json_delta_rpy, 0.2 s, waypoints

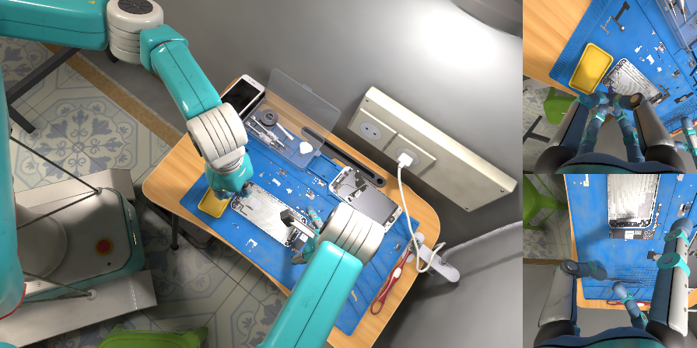R 640 -271 81, 0 0 -100, 99 -14 0, 16, tips 0 -15 111, 93 0 111, 0 14 111, -95 0 110. L 526 -95 93, 8 -7 -99, 84 55 3, 3, tips 0 8 122, 8 0 123, 0 -8 123, -9 0 123. Base. Camera 474 -329 785, 15 33 -93, 95 -30 5

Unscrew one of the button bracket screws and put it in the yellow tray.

{"right": {"position": {"x": 0.1, "y": 0.0, "z": -0.3}, "grip": 0.13, "index": {"index_x": 3.1, "index_y": 0.0, "index_z": -3.7}, "middle": {"middle_x": 0.0, "middle_y": 0.3, "middle_z": 0.2}, "ring": {"ring_x": -1.4, "ring_y": 0.0, "ring_z": -1.3}}, "left": {"position": {"x": 1.9, "y": 0.1, "z": 1.0}, "rotation": {"roll": -1.3, "pitch": 1.6, "yaw": 23.0}, "grip": 0.00, "thumb": {"thumb_x": 0.0, "thumb_y": -9.3, "thumb_z": -5.3}, "index": {"index_x": -16.3, "index_y": 2.0, "index_z": -9.9}, "middle": {"middle_x": 1.0, "middle_y": 15.7, "middle_z": -9.8}, "ring": {"ring_x": 17.4, "ring_y": 2.0, "ring_z": -10.8}}}
